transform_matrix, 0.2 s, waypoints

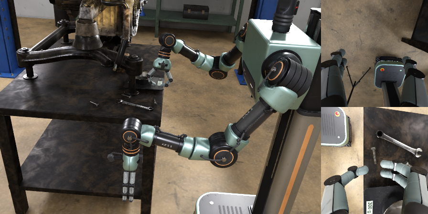R 480 -315 825, 13 27 -95, 99 8 15, 24, tips 0 -21 129, 12 20 130, -12 20 130. L 544 238 685, 0 0 -100, 0 -100 0, 126, tips 0 75 145, 12 -74 147, -12 -74 147. Camera 441 1117 1517, 1 -87 -49, -100 -5 6
right matrix: -0.114 0.985 0.126 0.480 0.959 0.076 0.274 -0.315 0.260 0.152 -0.953 0.825; gripper: 0.024; thumb: 0.000 -0.021 0.129; index: 0.012 0.020 0.130; middle: -0.012 0.020 0.130
left matrix: 1.000 0.001 -0.002 0.544 0.001 -1.000 0.001 0.238 -0.002 -0.001 -1.000 0.685; gripper: 0.126; thumb: 0.000 0.075 0.145; index: 0.012 -0.074 0.147; middle: -0.012 -0.074 0.147

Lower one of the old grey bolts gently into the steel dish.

right matrix: -0.120 0.985 0.123 0.480 0.958 0.082 0.273 -0.315 0.259 0.151 -0.954 0.805; thumb: 0.000 -0.022 0.129
left matrix: 1.000 0.001 -0.002 0.544 0.001 -1.000 0.002 0.238 -0.002 -0.002 -1.000 0.665
